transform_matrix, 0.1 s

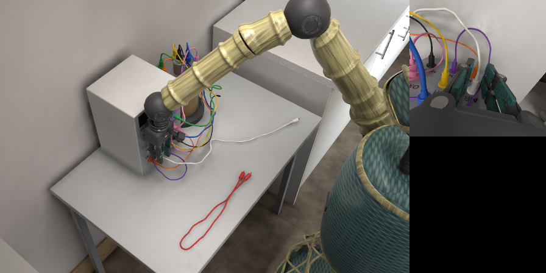R 758 -4 136, 5 -2 -100, 32 95 0, 26. Base. Camera 357 805 1283, 19 -62 -76, -95 -31 2
matrix: -0.947 0.316 0.054 0.758 0.316 0.949 -0.017 -0.004 -0.056 0.001 -0.998 0.136; gripper: 0.026
base: 0.000 0.000 0.000

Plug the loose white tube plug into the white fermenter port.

matrix: -0.947 0.316 0.055 0.757 0.316 0.949 -0.016 -0.004 -0.057 0.002 -0.998 0.143
